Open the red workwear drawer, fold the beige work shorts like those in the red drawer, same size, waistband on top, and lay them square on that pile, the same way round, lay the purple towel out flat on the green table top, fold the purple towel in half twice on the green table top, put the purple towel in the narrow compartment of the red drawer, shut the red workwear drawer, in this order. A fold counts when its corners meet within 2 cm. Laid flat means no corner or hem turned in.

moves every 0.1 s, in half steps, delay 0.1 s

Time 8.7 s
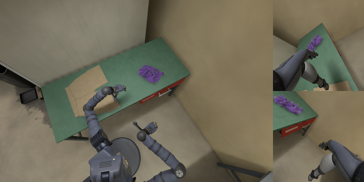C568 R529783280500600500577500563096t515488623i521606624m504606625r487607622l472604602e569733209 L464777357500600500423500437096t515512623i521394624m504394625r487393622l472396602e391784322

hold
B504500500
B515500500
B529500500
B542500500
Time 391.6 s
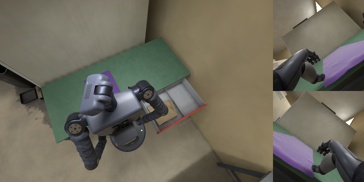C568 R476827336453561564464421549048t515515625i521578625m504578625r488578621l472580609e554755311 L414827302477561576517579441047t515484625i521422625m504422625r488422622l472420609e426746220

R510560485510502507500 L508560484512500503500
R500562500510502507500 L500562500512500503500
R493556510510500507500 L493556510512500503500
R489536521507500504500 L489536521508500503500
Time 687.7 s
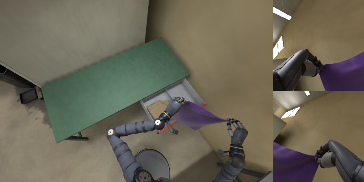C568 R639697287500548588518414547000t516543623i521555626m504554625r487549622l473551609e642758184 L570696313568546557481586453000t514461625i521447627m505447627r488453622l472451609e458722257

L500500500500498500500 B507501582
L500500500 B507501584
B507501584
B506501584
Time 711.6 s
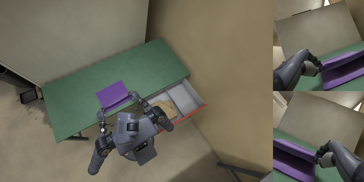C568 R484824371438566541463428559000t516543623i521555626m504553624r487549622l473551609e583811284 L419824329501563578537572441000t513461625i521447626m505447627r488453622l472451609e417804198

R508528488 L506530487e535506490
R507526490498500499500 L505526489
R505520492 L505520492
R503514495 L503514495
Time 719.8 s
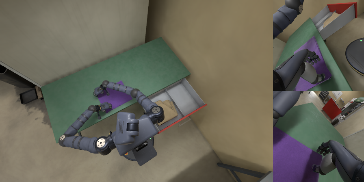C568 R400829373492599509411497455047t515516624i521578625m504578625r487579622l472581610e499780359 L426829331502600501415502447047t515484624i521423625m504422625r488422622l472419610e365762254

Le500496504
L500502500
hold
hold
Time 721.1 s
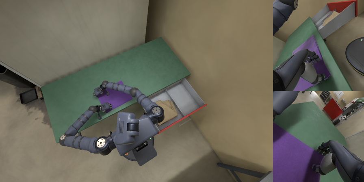C568 R399833374492599510411498455047t515516624i521578625m504578625r487579622l472581610e498777360 L426833331502600501415502447047t515484624i521423625m504422625r488422622l472419610e366763254

R500510504e496494500 L497508501
R499508502e496496500 L499508502
R499506502e497496501 L499506502
R499504502e499494502 L499504502
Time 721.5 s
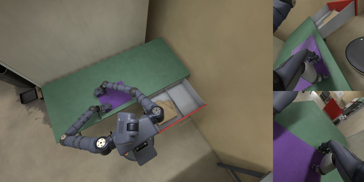C568 R399835375493599509411498455047t515516624i521578625m504578625r487579622l472581610e497776360 L425835332502600501415502447047t515484624i521423625m504422625r488422622l472419610e366764255

Re499494502
hold
hold
hold
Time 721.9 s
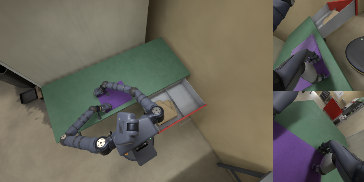C568 R399835375492599509411497455047t515516624i521578625m504578625r487579622l472581610e496775361 L425835332502600501415502447047t515484624i521423625m504422625r488422622l472419610e366764255

R500502500 L500502500
R500504500 L500504500
R500506500 L501506498
R500506500 L501506498
R500506500 L500508500
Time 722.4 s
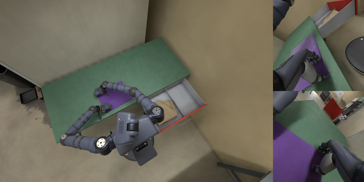C568 R399836375492599509411498455047t515516624i521578625m504578625r487579622l472581610e496775360 L425836331502600501415502447047t515484624i521423625m504422625r488422622l472419610e366764255

R500506500 Lm500501500
hold
R499506502m500499500 L500506500t500499500i500499500
Rt501501500
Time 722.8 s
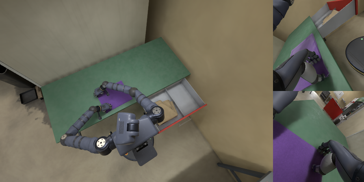C568 R398836375492599510411497455047t515516624i521578625m504578625r487579622l472581610e496775360 L425836332502600501415502447047t515485624i521423625m504422625r488422622l472419610e366765255

R502506501
Rm501500500
hold
Ri500499500 Lm500500501
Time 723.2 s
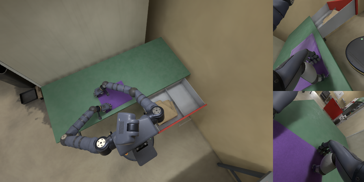C568 R398836375492599510411497455047t515516624i521578625m505577625r487579622l472581610e496775360 L425836332502600501415502447047t515485624i521423625m504423625r488422622l472419610e366765255

Lt501499500
Li500499501
Rt501505500i500498500m500499500r500494500l500494500 Lt501496500i500501500m500501500r500506500l500507500
R502508504t501514498i500493499m500497499 L502506501t501487498i500506499m500504499
R505508503t502522496i500489499m500494499r500495500 L503506502t502478496i500511498m500506498r500505500
R505506503t502522495i500488498m500493499r500496500l500497499 L503506502t502478495i500512498m500507498r500503500l500503500
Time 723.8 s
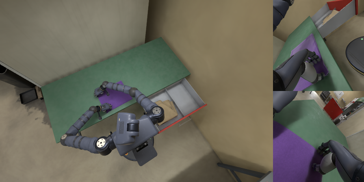C568 R399837375492599510411497455031t515527623i521572625m505574624r487573622l472575610e496775360 L426837332502600501415502447031t516473623i521428624m504426624r488427622l472426610e366765255

R505506503t502517496i500490498m500493499r500495500l500495500 L502506504t501484496i500510498m500507499r500505500l500504500
R505504503i500492498m500494499r500494500l500494500 L503504502t501491498i500508499m500507500r500506500l500505500
R505504503t500508498i499492499m500494500r500494500l500494500 L503504502t500493498i500508499m500506500r500505500l500505500
R507504504t500506498m500495500r500495500l500495500 L503506502t500493498i499508499m500505500r500504500l501504500
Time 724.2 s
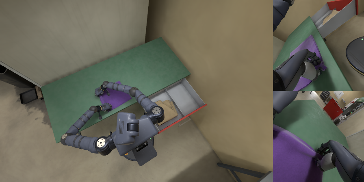C568 R400837376492599509411497455011t516539621i521564624m505567624r487566622l472568609e497776361 L427837332502600501415502447012t516461621i521436624m504434624r488434622l472431610e366765256

R506506506t501508498i500492499m500495500r500496500l500496500 L503506502t501491497i499508498m500505499r500504500l501504500
R506506506i500492498m500495499r500497500l501497500 L503506502m500505499r500504500l500504500
R506506506t502510497i500491498m500495499r500497500l501497500 L503506502t501490497i500508498
R507508507t502511496m500495499r500497500l500497500 L503508502t501489496m500504499r500503500
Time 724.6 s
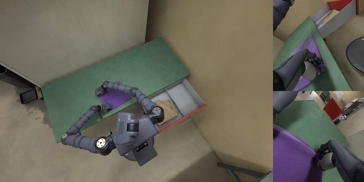C568 R400837376492599509411497455007t515540621i521562624m505563624r487562622l473564609e498776361 L427837333502600501415502447009t516462621i521438624m504437624r488438622l472436610e367765257

R508506505t502511496i500491498r500497500 L505506503i500508498m500504499l500502500
R508508505t502512496i499490498m500495499r500497500l500498500 L505506503t502488496i500508498m500504500r500502500
R507508507l500498500 L505508503i500508498
R507508507t502513495i499490497m500495499r500498500l500498500 L505508503i500509498m501504499r500502500l500501500
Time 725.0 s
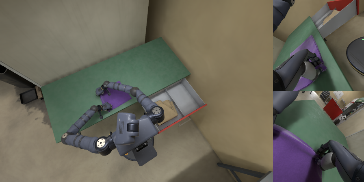C568 R401837376492599509411497455006t515540622i521561625m504561624r487559622l472561609e499776362 L428837333502600502415502447008t515461621i521439624m504438624r488439622l472438610e367766258

R507508507i500489497m500494499r500497500l500498500 L505506503t502487496m501504499r500502500l500502500
R507508507t503514494m500494498l500498500 Lt502486495i499509497r500502500
R507508507m500494498 L503508502i499509497m500505499r500502500
Rt503515494i499489496m500494498r500498499l500499500 Lt502485495i499510497l500501500
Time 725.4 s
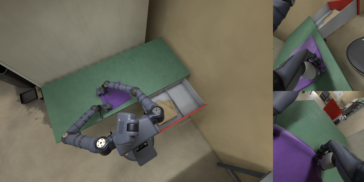C568 R402837377492599509411497455005t515540622i521560625m504560625r487557622l472558609e500776362 L429837334502600501415502447007t515461622i521439624m504439624r488441622l472440610e367766258

L502506501
Lr500502499l500501500
Ri500488496l500499500 Lt502484494i500511496m500506498l500502500
Lr500502500
Lr500502500
hold
Rm500494498
hold
Rt502516494
R505506503r500499500
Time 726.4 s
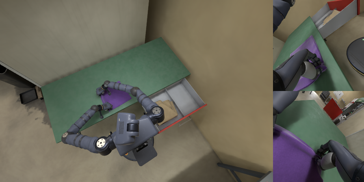C568 R402837377492599509411497455005t515540622i521560625m504560625r487556622l472557609e500776362 L429836334502600501415502447006t515461622i521440625m504440625r487443622l472443610e367766259

hold
R502508504m501493498r500498500l500499500
hold
L500508500
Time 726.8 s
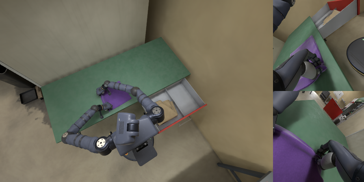C568 R402837377492599509411497455004t515540622i521560625m504559625r487555622l472556609e500776362 L429836334502600502415502447006t515461622i521440625m504440625r487443622l472443610e367766259

Rt502517493i499487496m500493497
R502506504 L500506500
R502504504 L500504500
R504500505r501499500 L502500501
R504494505 L503494502
R506486506l501499500 L507486504
R507476504 L508478505
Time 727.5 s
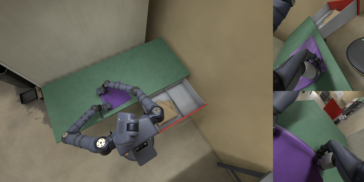C568 R403836378492599509411497455004t515540622i521559625m504559625r488554622l472556609e501776363 L429835334502600501415502447006t515461622i521440625m504440625r487443622l472443610e367765259

R508472505 L510472507
R510474507500498500500 L512472508t502484494i499511497
R512476508r500499500 L513474509
R512478510500498500500 L515476510i499512496m500506498r500502499
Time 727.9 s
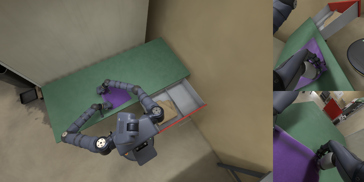C568 R405830379492599510411497454004t515540623i521560626m504559625r488554622l473555609e504774366 L432830336502600501415502447006t515460622i521439625m504440625r487443622l472443610e367764261

R514480511 L517478511t502483494i500513496m500507498l501501500
R515480510500498500500 L517478511500498500500r500503500
R517480511500498500500 L517478514t502483493l500502500
R516480513500498500500 L517478514t502482492i499514495m501508497r500503500
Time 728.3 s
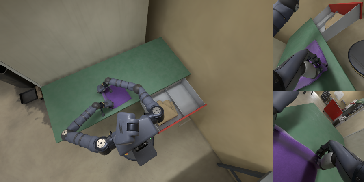C568 R408826381492599510412498453004t515540623i521560626m504559625r488554622l473555609e507773368 L435825338502600501416502446005t515461623i522440626m504441626r487444622l473443610e367762264

R516482513500498500500 L518480512
R516482513500498500500 L518480512500498500500
R517482511 L518480512
R518482512500496500500 L520482513l500501500
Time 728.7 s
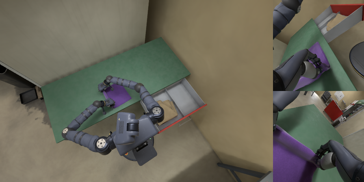C568 R411822384492599510412497452004t515540623i521560626m504559625r488554622l473555609e510771371 L439820341502600501416502445005t515461623i522440626m504441626r487445623l472445610e368761268

R520484513 L520484513r501502499
R517484514 L519484515e505488525
R519486515500498500500 L521484516500498500500
R519488515 L522488517
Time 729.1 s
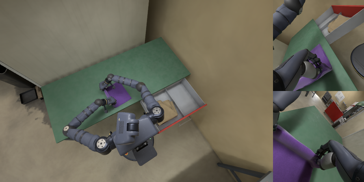C568 R415818387492599509413497451004t515540623i521560626m504559625r488554622l473555609e514770372 L443817344502600501416502445005t515461623i522440626m504441626r488445622l472446610e369760274

R520492513500498500500e512490510 L525492516
R522496514501496498500 L523496515
R523500515 L522500517500498500500
R522502517498498499500 L524502518
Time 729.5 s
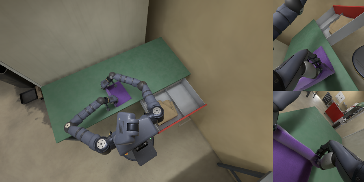C568 R420817390492599510414498448004t515540623i521560626m504559625r488554622l473555609e517769374 L448815348502600501417502444005t515461623i522440626m504441626r488446622l472446610e372760279

R522502517498498499500 L525502516
R521504516500496500500 L525504516
R522506514 L523506515502498501500
R523506515500498500500 L523506515
